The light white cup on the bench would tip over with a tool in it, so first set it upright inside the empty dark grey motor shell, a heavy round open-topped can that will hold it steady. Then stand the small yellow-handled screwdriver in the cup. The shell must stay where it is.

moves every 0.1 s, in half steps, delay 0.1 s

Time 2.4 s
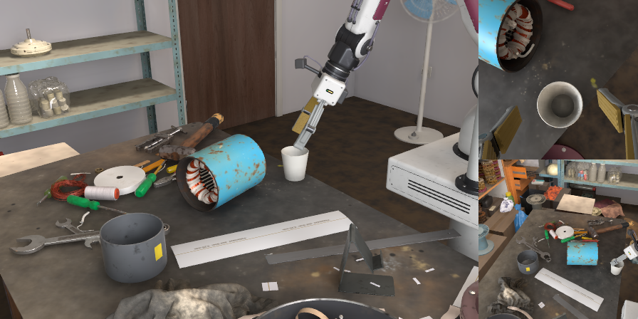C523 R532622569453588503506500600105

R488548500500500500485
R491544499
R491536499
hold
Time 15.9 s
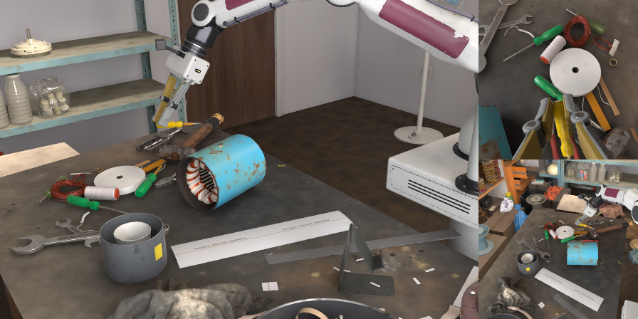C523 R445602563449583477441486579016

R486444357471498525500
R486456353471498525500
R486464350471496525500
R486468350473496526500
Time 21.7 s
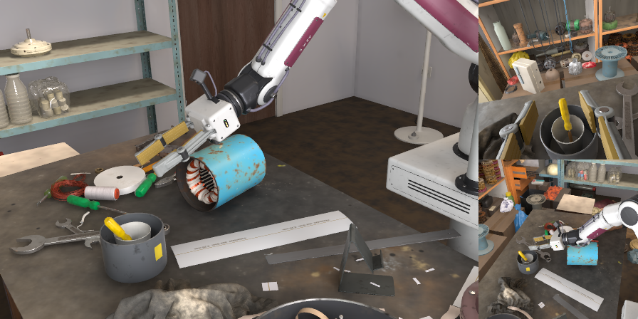C523 R454598482425537445441500581060

hold
hold
hold
hold
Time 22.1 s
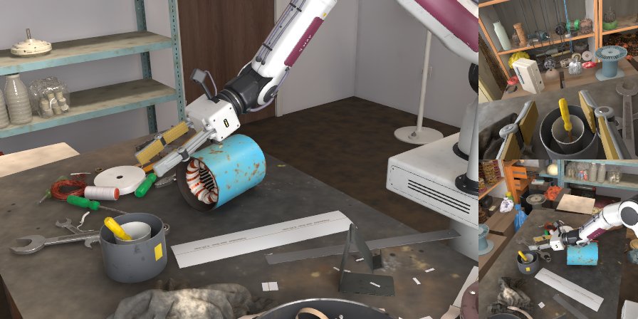C523 R454598482425537445441500581060

done
